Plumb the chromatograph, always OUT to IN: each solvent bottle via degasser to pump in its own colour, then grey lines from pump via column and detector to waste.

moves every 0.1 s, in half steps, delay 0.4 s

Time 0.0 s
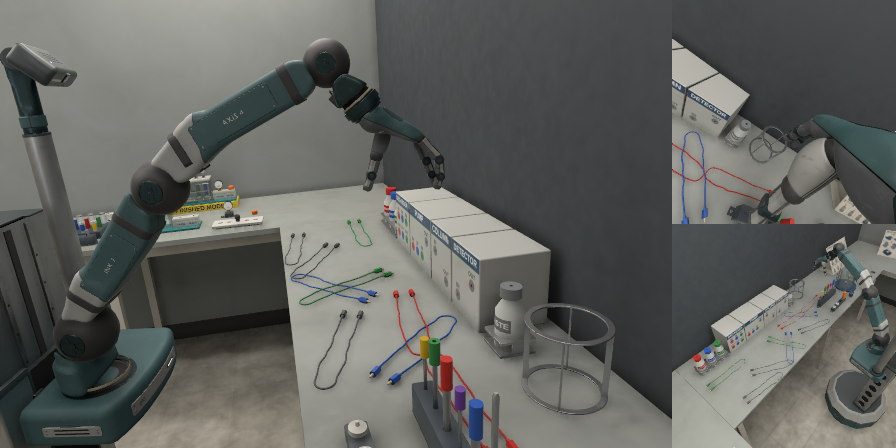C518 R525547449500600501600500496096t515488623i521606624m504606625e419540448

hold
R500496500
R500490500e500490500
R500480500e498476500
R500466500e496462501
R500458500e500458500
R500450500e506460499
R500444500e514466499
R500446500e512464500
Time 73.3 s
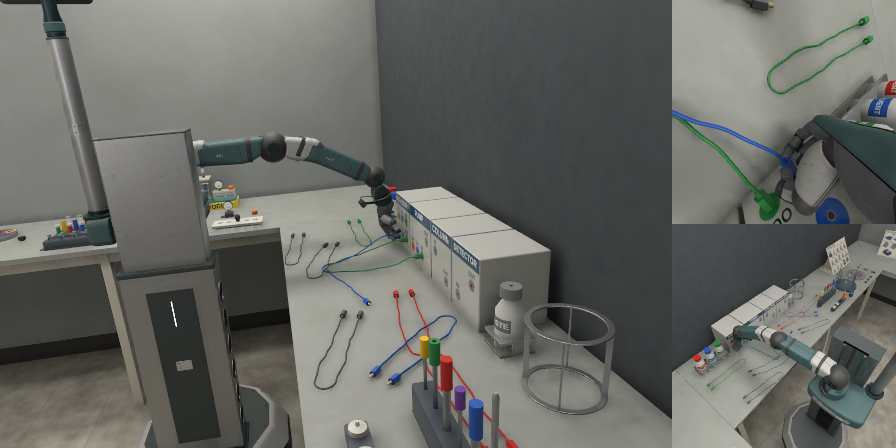C518 R540640633544574448492561579000t511536605i519555607m507546563e443546622

Ri502489493
Rt504511494m500500501
hold
hold
R502498500500498492500
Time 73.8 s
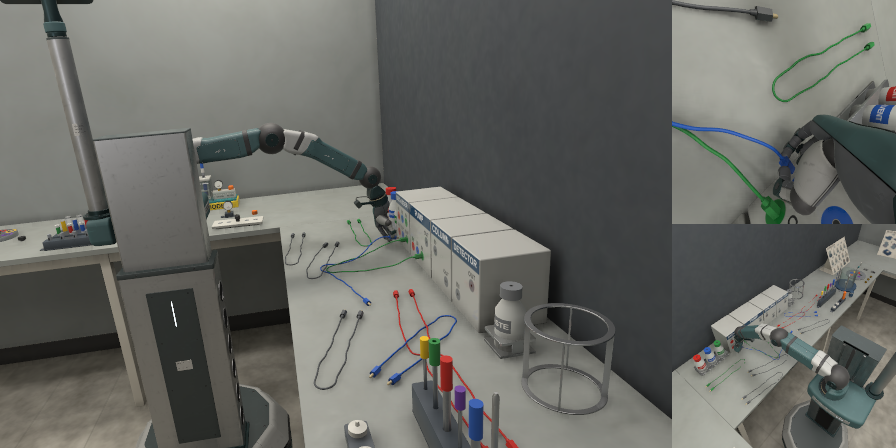C518 R537640633544574448492561579001t514535606i520557609m507546561e443543622

R506498499501496484500
R508496500502494477500
R509496502503494475500
R511498502502494479500
R513498502t502510495i502488492
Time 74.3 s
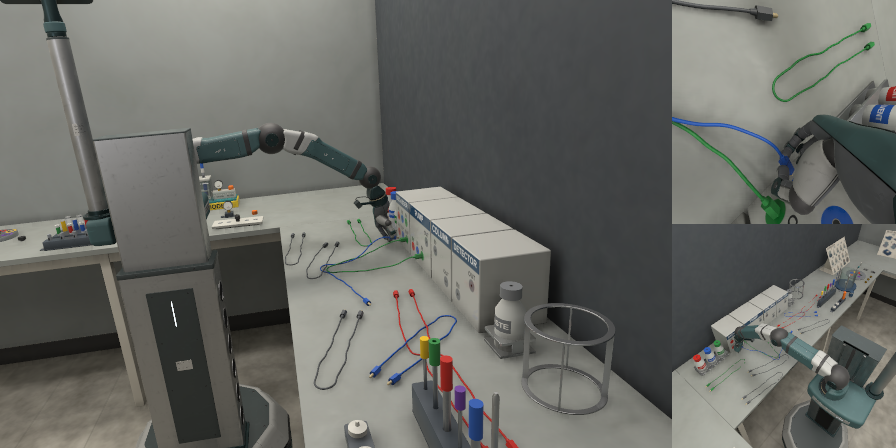C518 R538640633547572449493560579002t515535606i519557609m507546562e442540622

R513498502499498496500
R513500502
hold
R506498501t501513493i503485490
Rt501515492i504483489
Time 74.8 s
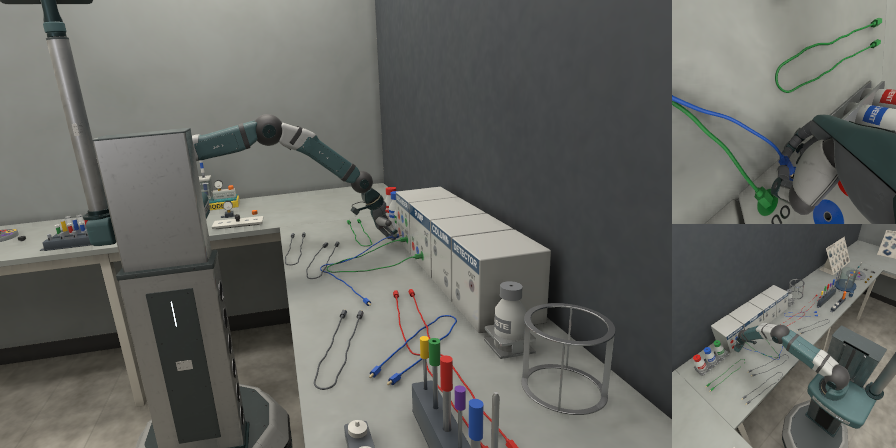C518 R541639633559565452499560580002t515535606i518557608m507546562e441536622

Rt502518490i504482487
Rt502521488i504479484
R498500500t503523486i505477482
R489498498
R487500498
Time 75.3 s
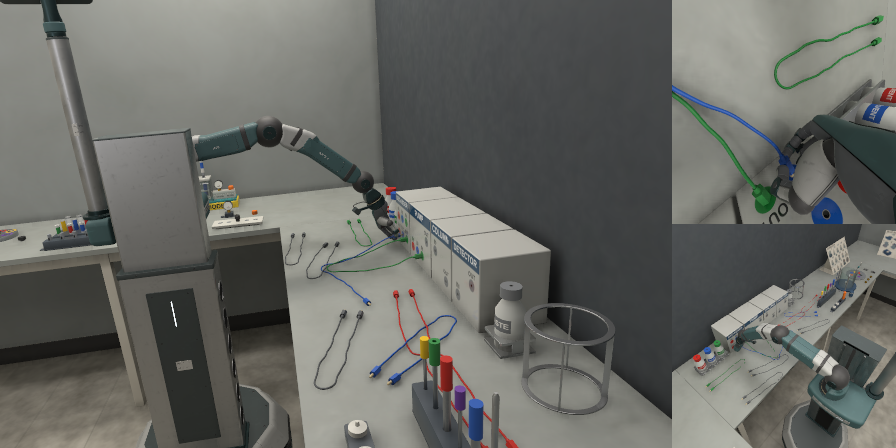C518 R541639633560564452499560580002t515535605i519557608m507546562e442537622

Rt506519489i504480485
Rt507515492i503484488m500500499
Rt506511495i502487492
Rt506509496i502489493
R500500500501504506500
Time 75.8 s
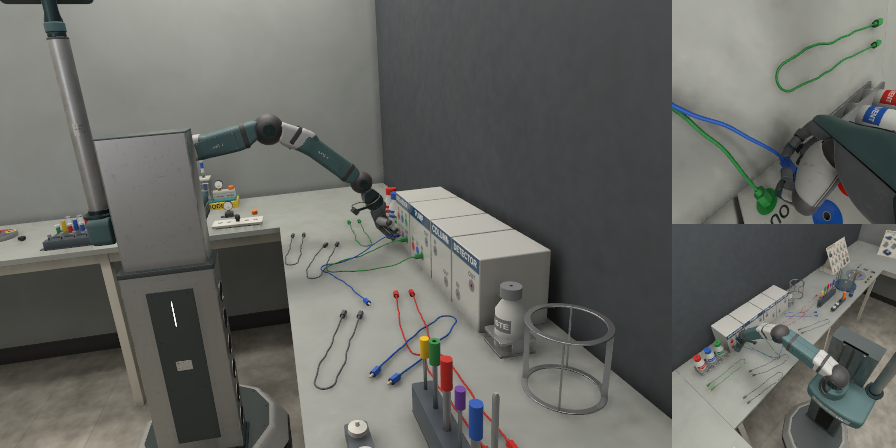C518 R540639633560564452499560580000t510536605i519555607m507546562e441535621

R500502500502510512500
R502504500503514518500m500500501
R502506500502518524500
R502504500502516522500
R502504500501512514500t505511494i503488492
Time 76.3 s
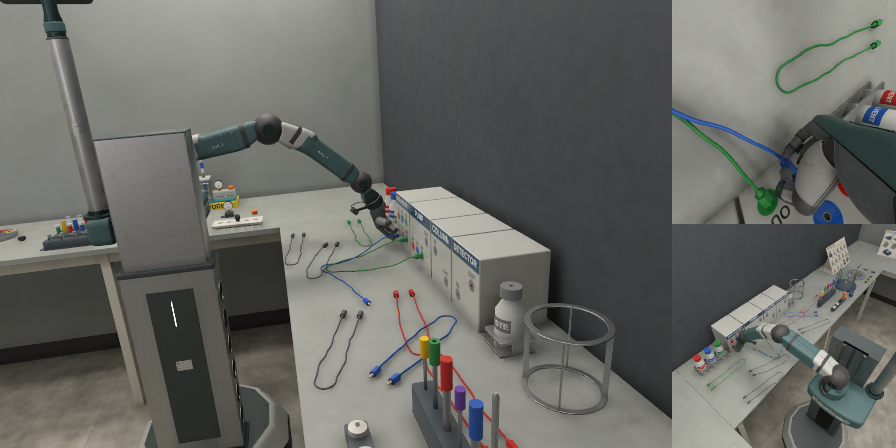C518 R540639633557566451499560580001t511535606i519556608m507546561e441536622

R506500501501506506500t504510495
R508498500
R506500501
R504500499500500500500
Rt504513493i503487491
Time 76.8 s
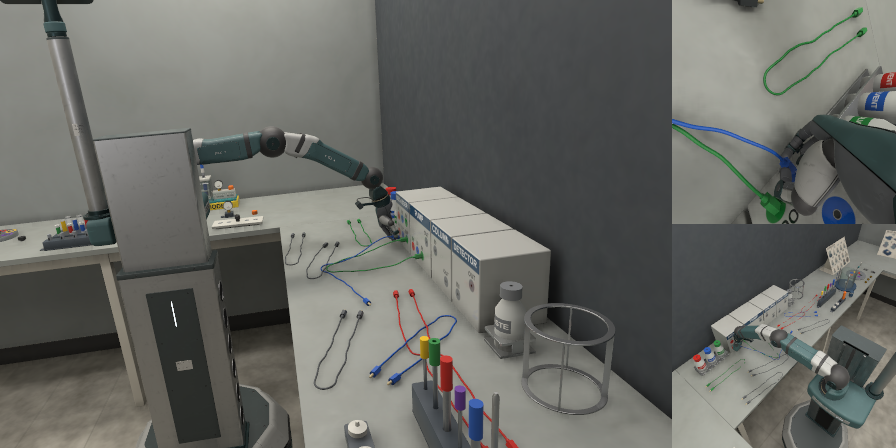C518 R540640633540575447500558581001t511535606i519556608m507546562e443547622

Rt505515491i504485489
Rt506518489i504482487
R496500501t506521487i504480485
R487500498t507523486i505478483
R487500498t507521487i504479484
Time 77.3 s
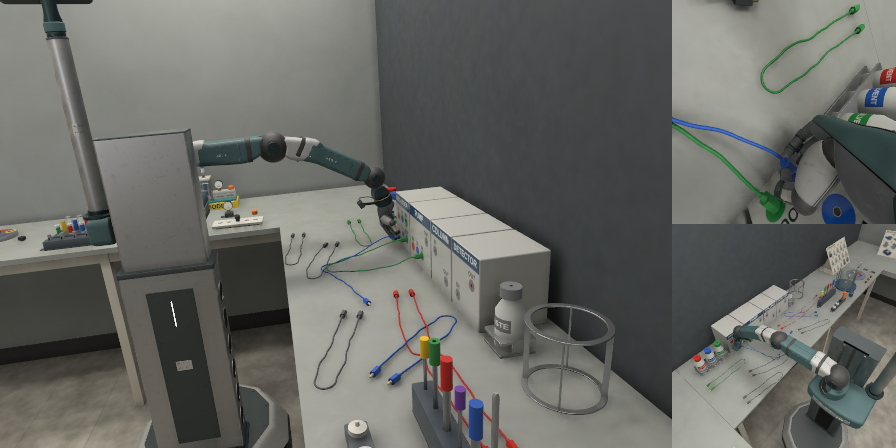C518 R540640633539575447500558582001t511535606i519556607m507546562e443549622

Rt507517491i503483488
Rt507513493i502487491m500500499
Rt507509496i501490494
hold
R500498500498496502500i500491494m500500501
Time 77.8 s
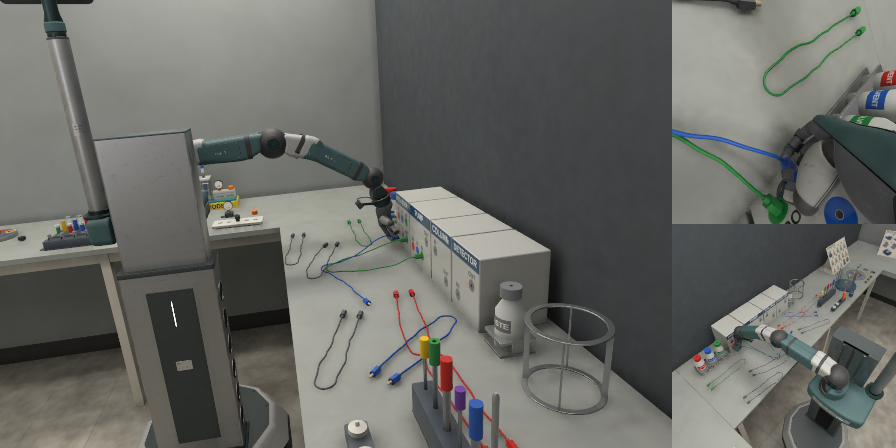C518 R539640633539575447500558582000t508536605i520554607m507546562e443546622

R502498502496492503500i497493496
R502498502496492503500
R504498501496494503500
R506500501498496502500t506510495i500490494
R508500500i501489493
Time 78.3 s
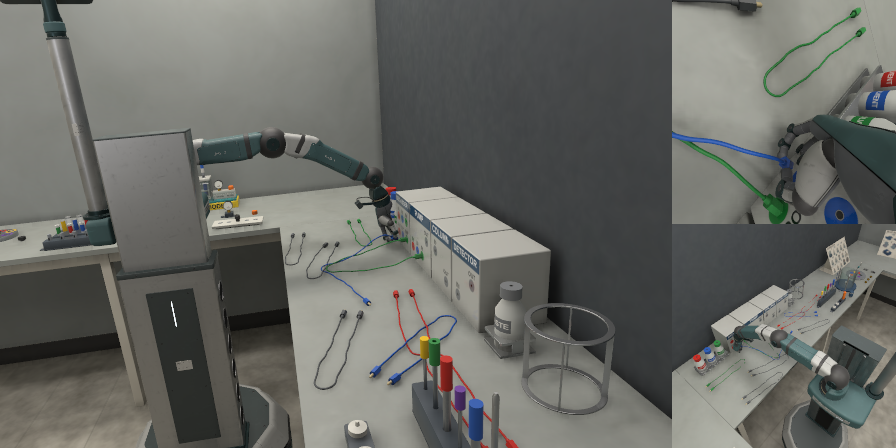C518 R539640633539575447498559581000t510536606i525553607m507546562e443547622

hold
hold
Ri497491495
hold
Ri499490494
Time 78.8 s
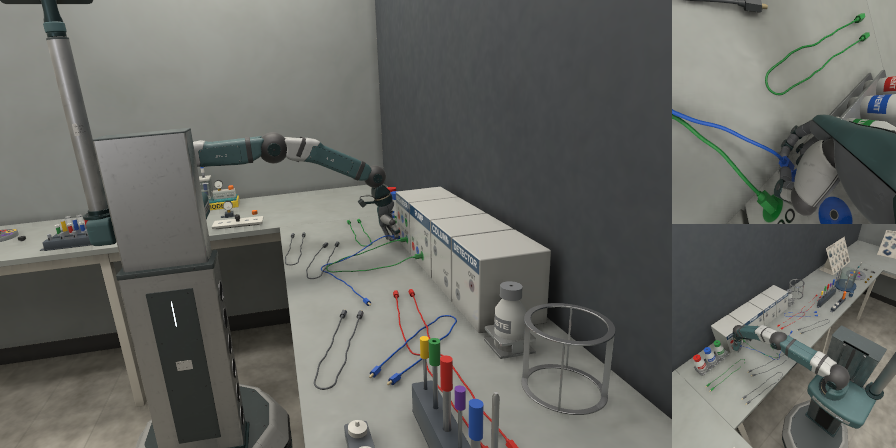C518 R540640633540575447494560580000t512535606i523555608m507546562e443551622

Ri503488492
hold
R496500501
R490500500
R489498498
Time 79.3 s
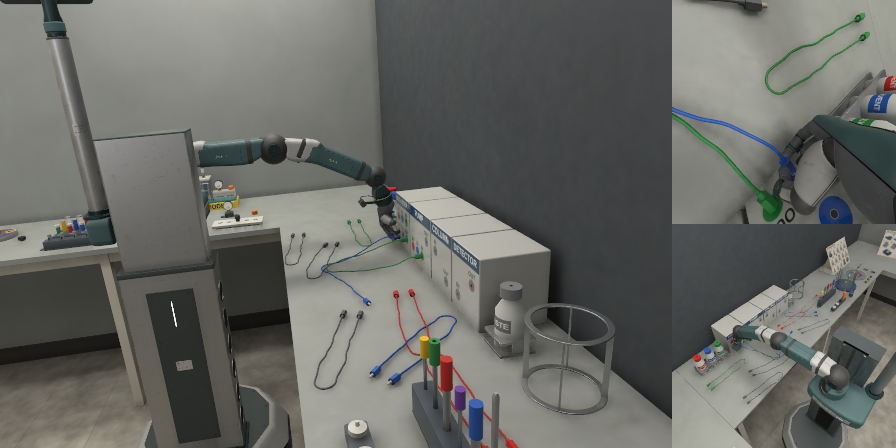C518 R540640633540575447494560580001t513535606i518557608m507546562e443551622

hold
hold
hold
R500500500501500494500t503510495
R502498502501498486500
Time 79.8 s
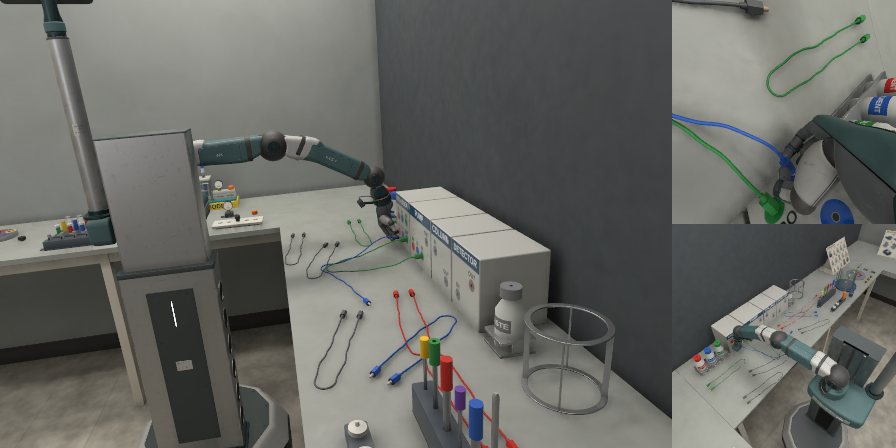C518 R539640633540575447494560580002t513535606i519556608m507546562e443547622

R502498502502498479500
R502496502504498479500
R504496501503498483500
R504498501502498487500
R506500501
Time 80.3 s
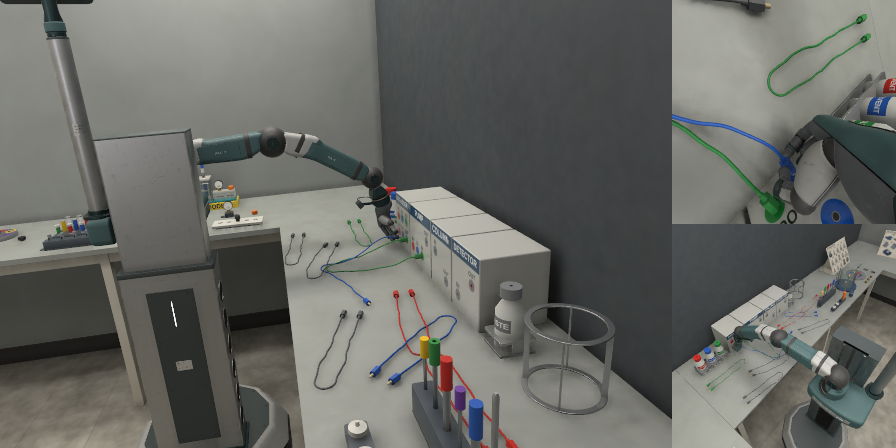C518 R540640633546572448497559581001t513535606i519556608m507546562e442542622

R508500500
R506498501t502510495
hold
Rt502513493i503486491
Rt503515491i503484489
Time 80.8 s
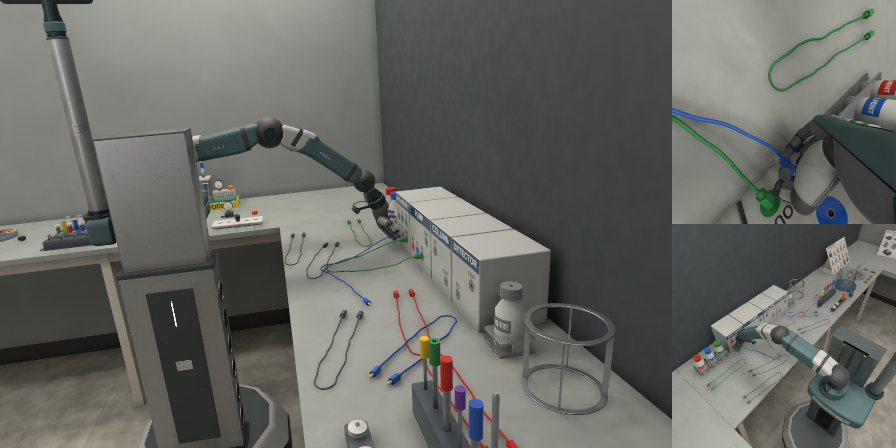C518 R541639633554568450503558582001t513535606i519556608m507546562e442538621

Rt504518489i504481487
R506500501t505520488i504479485
R509500502t505522486i504478483
R511500502t506522486
R511500504i504479484
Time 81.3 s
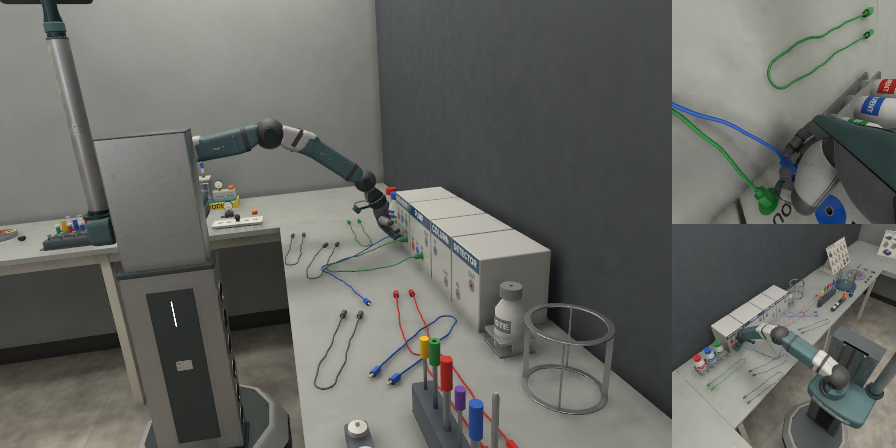C518 R541639633554568450503558582001t512535605i519556607m507546562e442538621

hold
hold
hold
R508498500
R510498500
